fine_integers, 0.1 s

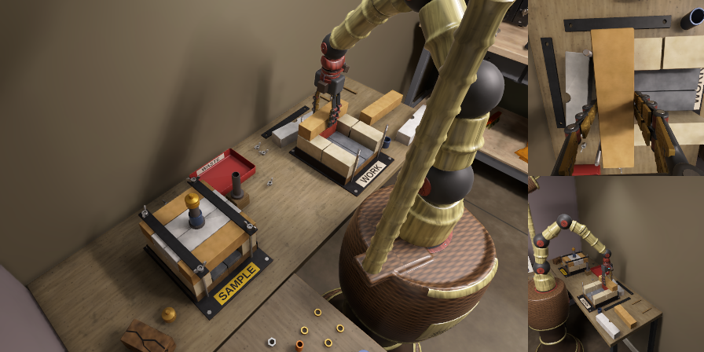R 564 -6 139, 1 -1 -100, -92 -40 0, 63. Base. Camera -327 612 981, 62 -26 -74, -39 -92 0
56364,-604,13872,26277,-17191,143,6336,0,0,0

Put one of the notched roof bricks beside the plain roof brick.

56354,-558,14108,26239,-17184,221,7114,2,1,1
